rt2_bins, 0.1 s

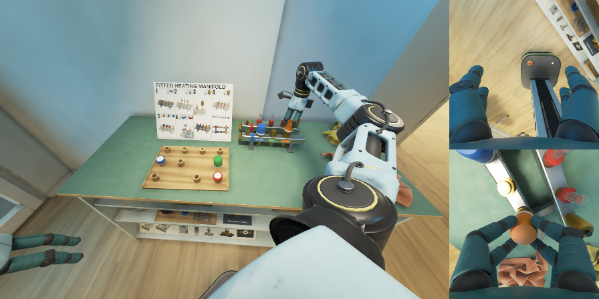R 357 -684 157, 0 0 -100, 25 -97 0, 17, tips 19 -17 129, 19 17 129, -19 16 130, -19 -16 130. L 368 183 208, 0 0 -100, 0 -100 0, 112, tips 19 66 131, 19 -66 131, -19 -66 131, -19 66 131. Base. Head -41 44. Camera 115 -56 553, 54 -48 -69, -66 -75 0

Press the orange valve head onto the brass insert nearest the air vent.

0 128 128 126 128 128 128 249 128 128 128 128 129 128 128 129 128 128 128 128 128 128 128 128 128 128 0 128 128 128 128 128 128 128 128 128 128 128 128 128 128 128 128 128
